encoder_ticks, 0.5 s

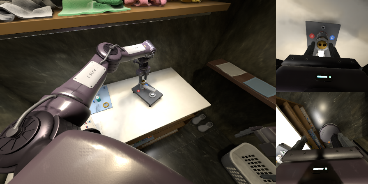R joints 157 67 -144 131 -83 23 -156, 356 -302 294, 0 0 -100, -87 -50 0, 110. L joints 94 19 -120 38 -75 25 3, 650 276 154, 0 0 -100, 95 -32 0, 49. Torso joints 822. Base. Camera 125 36 689, 56 31 -77, 48 -88 0
3833,2807,412,3543,1100,2307,278,110,3120,2260,684,2484,1200,2328,2085,49,822,0,0,2048

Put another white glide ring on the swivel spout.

3833,2808,411,3543,1099,2307,278,110,3092,2251,681,2463,1222,2326,2085,39,822,0,0,2048
